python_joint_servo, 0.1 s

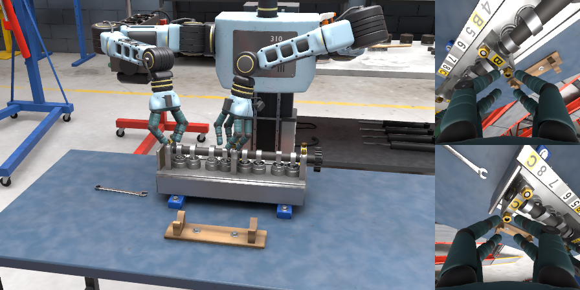R joints 102 82 -103 138 84 -72 -68, 384 -237 993, 24 16 -96, -57 82 0, 21, tips 18 -18 131, 19 18 131, -19 18 131, -19 -18 131. L joints 112 12 -109 113 -91 59 149, 382 -65 991, 22 -20 -96, 68 74 0, 22, tips 18 19 131, 19 -19 131, -19 -18 131, -19 18 131. Torso joints 722. Base. Camera 1542 127 1516, -89 -17 -41, -19 98 -1
right.servo_j([1.776, 1.439, -1.799, 2.405, 1.461, -1.264, -1.191])
right.gripper.move(0.021)
right.move_thumb(0.018, -0.018, 0.131)
right.move_index(0.019, 0.018, 0.131)
right.move_middle(-0.019, 0.018, 0.131)
right.move_ring(-0.019, -0.018, 0.131)
left.servo_j([1.950, 0.214, -1.905, 1.975, -1.584, 1.038, 2.598])
left.gripper.move(0.022)
left.move_thumb(0.018, 0.019, 0.131)
left.move_index(0.019, -0.019, 0.131)
left.move_middle(-0.019, -0.018, 0.131)
left.move_ring(-0.019, 0.018, 0.131)
torso.move(0.722)
base.move(0.000, 0.000, 0.000)

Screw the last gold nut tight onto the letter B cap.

right.servo_j([1.758, 1.428, -1.786, 2.301, 1.684, -1.256, -1.996])
right.gripper.move(0.020)
right.move_index(0.019, 0.019, 0.131)
right.move_ring(-0.019, -0.017, 0.130)
left.servo_j([1.974, 0.180, -1.919, 1.974, -1.605, 1.070, 2.854])
torso.move(0.723)
